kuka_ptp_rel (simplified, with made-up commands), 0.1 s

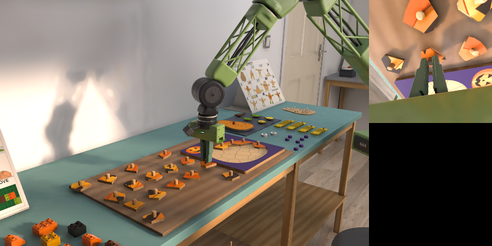R joints 1 44 99 0 37 -36, 887 -18 37, 0 0 -100, 56 -83 0, 10. Torso joints 557. Base. Camera 1290 1028 497, -29 -92 -28, -95 30 0

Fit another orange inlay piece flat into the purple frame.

PTP_REL {A1 0.37, A2 -0.86, A3 0.99, A4 0.01, A5 -0.17, A6 -2.06}
GRIP(7.6)
